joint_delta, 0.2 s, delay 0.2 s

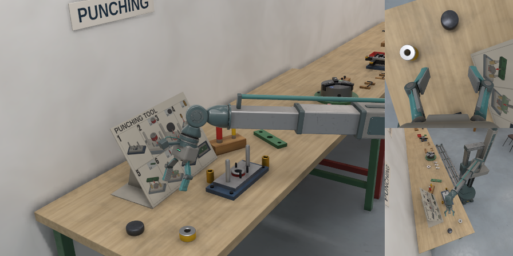R joints 52 96 168 193 17 -74 141, 658 -668 970, 44 -12 -89, -25 -97 0, 77. Torso joints 603. Base. Camera 1608 158 1686, -73 -57 -39, -60 80 -6

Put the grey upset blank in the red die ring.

R458470534533489596587500 B500500500
